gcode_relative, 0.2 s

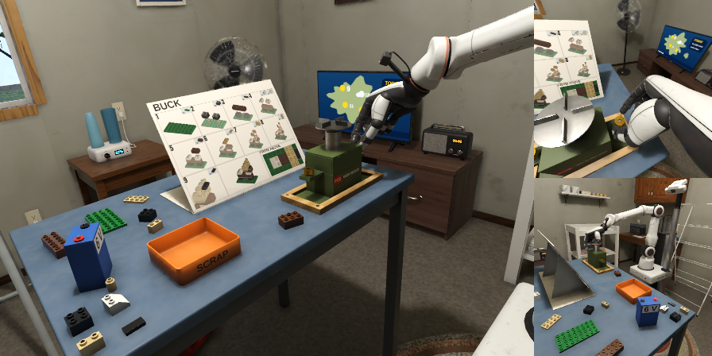R 596 -111 107, 32 39 -86, 77 -64 0, 19, tips 21 38 177, 22 96 178, 9 62 106, -14 57 94, -30 55 85. Base. Camera 57 679 398, 71 -60 -37, -67 -74 -9

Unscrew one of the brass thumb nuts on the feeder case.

G91 G1 X0.0 Y0.3 Z-7.6 A0.3 B0.1 C-4.1 S18.7
